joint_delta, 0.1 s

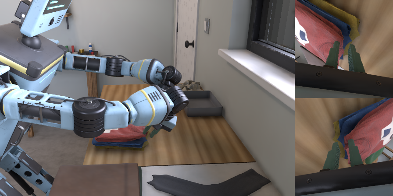R joints 112 15 -82 52 -66 98 -45, 569 -73 77, -45 36 -82, -88 -1 48, 20. L joints 110 12 -76 49 -70 101 -45, 570 59 79, -46 -36 -81, 87 -1 -49, 20. Torso joints 364. Base. Camera 583 -1063 602, -2 93 -36, 100 2 0

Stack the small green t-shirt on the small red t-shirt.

R507505500511481476491500 L509501498505480477488500 B500500500
